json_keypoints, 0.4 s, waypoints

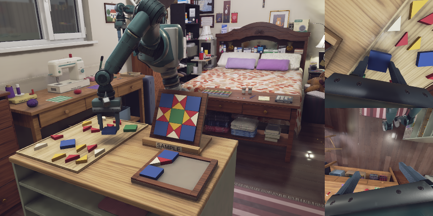R 343 -330 380, 0 0 -100, 0 100 0, 110. L 175 539 73, 0 0 -100, 99 11 0, 56. Base. Camera -173 1464 461, 13 -94 -31, -99 -13 -3
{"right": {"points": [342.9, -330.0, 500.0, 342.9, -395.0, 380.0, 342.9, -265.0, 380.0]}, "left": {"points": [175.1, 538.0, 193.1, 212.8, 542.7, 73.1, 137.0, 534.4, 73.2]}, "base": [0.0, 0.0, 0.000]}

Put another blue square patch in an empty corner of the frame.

{"right": {"points": [343.1, -329.8, 500.3, 343.1, -394.8, 380.3, 343.1, -264.8, 380.3]}, "left": {"points": [36.6, 605.5, 196.5, 71.7, 603.5, 76.4, 1.0, 606.7, 76.6]}, "base": [-0.2, 0.0, 0.000]}
